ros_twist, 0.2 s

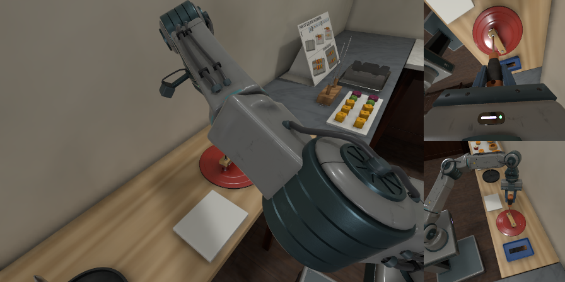R 581 -17 209, -18 -36 -92, 90 -44 0, 33. Base. Camera 340 392 507, 44 -64 -63, -83 -55 -2

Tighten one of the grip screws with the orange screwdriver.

twist: {linear: {x: 0.004, y: -0.007, z: -0.005}, angular: {x: 0.02, y: 0.04, z: -2.16}}
gripper: {position: 0.000}
cmd_vel: {linear: {x: 0.000, y: 0.000}, angular: {z: 0.00}}
